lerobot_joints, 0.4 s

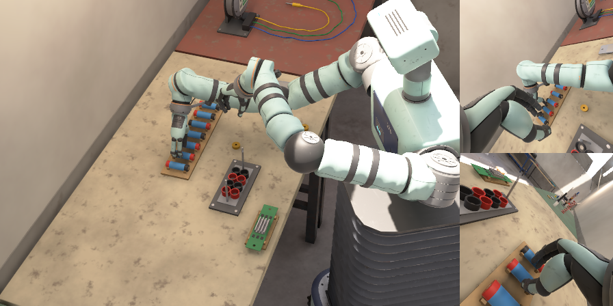R joints 55 20 18 60 82 -120 -24, 617 -266 48, 1 0 -100, 44 90 0, 32, tips 13 17 104, 18 62 105, 4 62 105. L joints 114 17 -76 79 100 -73 69, 463 -197 237, 0 1 -100, -71 71 0, 30, tips 12 -18 105, 18 -60 105, 4 -61 106. Torso joints 246. Base. Camera 625 1115 1422, -8 -70 -71, -99 16 -5
{"right_j1.pos": 55.4, "right_j2.pos": 20.1, "right_j3.pos": 18.4, "right_j4.pos": 59.7, "right_j5.pos": 81.8, "right_j6.pos": -120.1, "right_j7.pos": -24.5, "right_grip.pos": 39, "right_thumb_x.pos": 12.6, "right_thumb_y.pos": 17.5, "right_thumb_z.pos": 104.3, "right_index_x.pos": 17.7, "right_index_y.pos": 61.7, "right_index_z.pos": 105.2, "right_middle_x.pos": 3.6, "right_middle_y.pos": 61.5, "right_middle_z.pos": 105.1, "left_j1.pos": 113.8, "left_j2.pos": 16.6, "left_j3.pos": -76.3, "left_j4.pos": 79.3, "left_j5.pos": 99.6, "left_j6.pos": -73.4, "left_j7.pos": 68.7, "left_grip.pos": 37, "left_thumb_x.pos": 12.4, "left_thumb_y.pos": -18.5, "left_thumb_z.pos": 104.5, "left_index_x.pos": 17.7, "left_index_y.pos": -60.4, "left_index_z.pos": 105.4, "left_middle_x.pos": 3.6, "left_middle_y.pos": -60.8, "left_middle_z.pos": 105.6, "t1.pos": 245.7, "forward.pos": 0.0, "left.pos": 0.0, "turn_left.pos": 0.0}

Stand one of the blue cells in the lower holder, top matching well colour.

{"right_j1.pos": 54.0, "right_j2.pos": 19.5, "right_j3.pos": 18.2, "right_j4.pos": 59.7, "right_j5.pos": 79.9, "right_j6.pos": -117.2, "right_j7.pos": -26.1, "right_grip.pos": 39, "right_thumb_x.pos": 12.8, "right_thumb_y.pos": 17.3, "right_thumb_z.pos": 104.3, "right_index_x.pos": 17.6, "right_index_y.pos": 61.5, "right_index_z.pos": 105.2, "right_middle_x.pos": 3.5, "right_middle_y.pos": 61.7, "right_middle_z.pos": 105.1, "left_j1.pos": 113.8, "left_j2.pos": 16.6, "left_j3.pos": -76.3, "left_j4.pos": 79.3, "left_j5.pos": 99.6, "left_j6.pos": -73.4, "left_j7.pos": 68.7, "left_grip.pos": 37, "left_thumb_x.pos": 12.3, "left_thumb_y.pos": -18.4, "left_thumb_z.pos": 104.7, "left_index_x.pos": 17.7, "left_index_y.pos": -60.6, "left_index_z.pos": 105.4, "left_middle_x.pos": 3.6, "left_middle_y.pos": -61.0, "left_middle_z.pos": 105.6, "t1.pos": 245.7, "forward.pos": 0.1, "left.pos": -0.1, "turn_left.pos": 0.0}
